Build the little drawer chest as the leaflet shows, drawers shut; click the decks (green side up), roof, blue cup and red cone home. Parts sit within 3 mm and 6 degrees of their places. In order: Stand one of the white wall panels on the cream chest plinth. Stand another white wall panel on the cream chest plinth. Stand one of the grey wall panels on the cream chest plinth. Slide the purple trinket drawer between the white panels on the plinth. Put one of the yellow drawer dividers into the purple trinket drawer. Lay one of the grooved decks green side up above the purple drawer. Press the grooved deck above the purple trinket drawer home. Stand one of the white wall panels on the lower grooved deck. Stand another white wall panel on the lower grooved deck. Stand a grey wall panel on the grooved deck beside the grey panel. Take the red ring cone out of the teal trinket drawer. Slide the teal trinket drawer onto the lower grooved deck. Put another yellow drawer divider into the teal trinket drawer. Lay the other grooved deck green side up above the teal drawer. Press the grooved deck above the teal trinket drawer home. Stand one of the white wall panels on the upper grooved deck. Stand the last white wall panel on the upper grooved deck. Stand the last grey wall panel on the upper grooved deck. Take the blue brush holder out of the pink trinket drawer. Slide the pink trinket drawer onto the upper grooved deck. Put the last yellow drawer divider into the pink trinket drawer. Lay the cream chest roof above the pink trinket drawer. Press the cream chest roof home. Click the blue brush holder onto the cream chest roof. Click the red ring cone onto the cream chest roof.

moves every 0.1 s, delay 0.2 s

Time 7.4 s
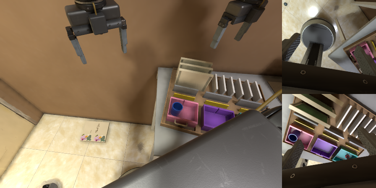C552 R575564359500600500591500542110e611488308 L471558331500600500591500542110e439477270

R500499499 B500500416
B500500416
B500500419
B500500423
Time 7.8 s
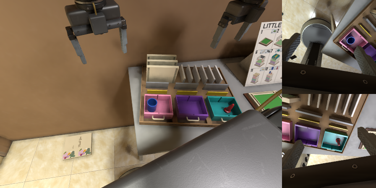C552 R576564359500600500591500542110e611488307 L471558331500600500591500542110e439477270

R499500500 B500500424
B500500430
B500500433
B500500438
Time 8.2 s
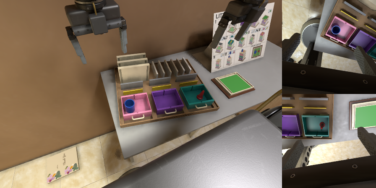C552 R576564359500600500591500542110e611488308 L471558331500600500591500542110e439477270

B500500442
B500500448
B500500452
R499499500 L499500499 B500500459
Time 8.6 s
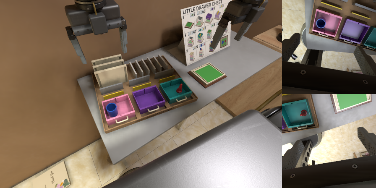C552 R575564359500600500591500542110e611488308 L471558331500600500591500542110e439477270

R498499500 B500500464
B500500471
B500500476
R499500500 L499500500 B500500483
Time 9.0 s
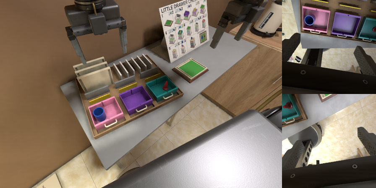C552 R575564359500600500591500542110e611488308 L471558331500600500591500542110e439477270

R498500501 L498500500 B500500489
B500500495
hold
hold
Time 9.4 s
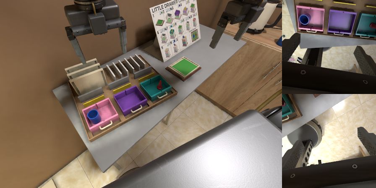C552 R575564360500600500591500542110e610487308 L471558331500600500591500542110e438477270

hold
hold
R500498500 L500498500
R500494500e500494500 L500494500e500494500
R499486500e500486500 L499487500e500486500
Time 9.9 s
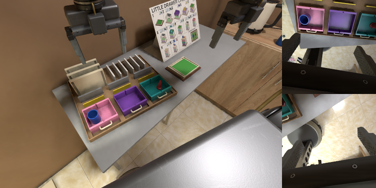C552 R575564360500600500591500542110e610487308 L471558331500600500591500542110e439477270

R500479499e500479500 L500479499e500479500
R500473499e499475499 L500473499e501476498
R500471499e498474498 L500470499e502475498
R500473500e499476499 L500473500e501476499
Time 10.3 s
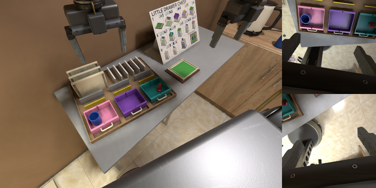C552 R575564360500600500591500542110e610488308 L471558331500600500591500542110e439478270

R500477500e500477500 L500477500e500477500
R499478500e500478501 L500478500e500477501
R499478500e500477500 L499477500e500477500
R500478500e500478500 L499478500e500477500
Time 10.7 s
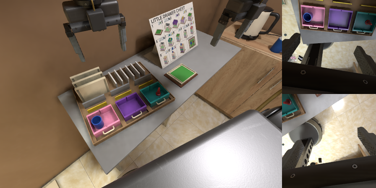C552 R575563360500600500591500542110e610487308 L471556331500600500591500542110e439477270

R500478500e500478500 L500478500e500477500
R500477500e500478500 L500478499e500478500
R500478500e500478500 L500478500e500478500
R500481500e502480501 L500482500e498479502
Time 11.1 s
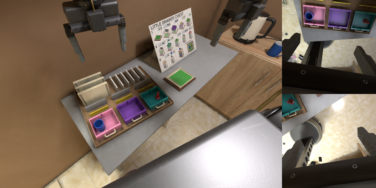C552 R575563360500600500591500542110e610487308 L471556331500600500591500542110e439477270

R500489499e503486502 L500489500e498485503
hold
hold
hold
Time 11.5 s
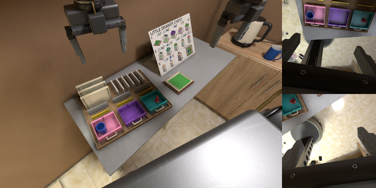C552 R575565360500600500591500542110e611488308 L471558331500600500591500542110e439477271

hold
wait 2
R501500500
R504501500500501501500
R508502500500503502500
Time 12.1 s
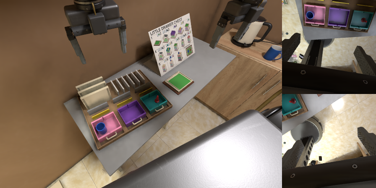C552 R575564360500600500591500542110e611487308 L471558331500600500591500542110e439477271

R513504500501505503500
R518507499501507504500e517510491
R521509499501508505500e520512489
R524513498500509506500e523516488
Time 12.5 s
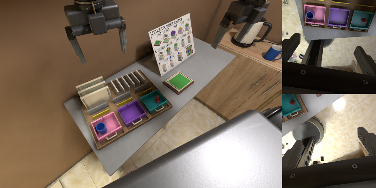C552 R579565360497600501593503538110e616491306 L471558331500600500591500542110e439477270

R525517497500510506500e526523488
R526522496500510507500e528528487
R524527496499510508500e529533488
R520533495498510510500e528537491
